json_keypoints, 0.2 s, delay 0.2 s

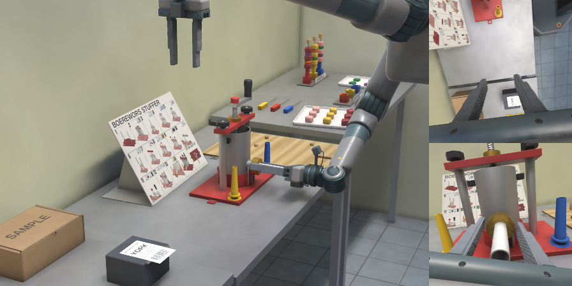R 540 -18 72, 100 -2 0, -2 -96 -28, 66. L 598 370 493, 0 0 -100, -100 3 0, 57. Camera -261 1982 884, 41 -85 -32, -90 -43 0
{"right": {"points": [420.1, -15.1, 72.0, 541.0, 23.1, 83.9, 539.1, -59.2, 60.2]}, "left": {"points": [597.8, 370.8, 612.6, 559.9, 371.4, 492.5, 636.5, 369.3, 492.8]}}

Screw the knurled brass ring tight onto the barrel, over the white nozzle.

{"right": {"points": [420.0, -14.9, 72.0, 540.8, 13.4, 42.7, 539.2, -48.9, 101.6]}, "left": {"points": [597.8, 370.6, 613.0, 559.9, 371.3, 492.9, 636.5, 369.2, 493.1]}}
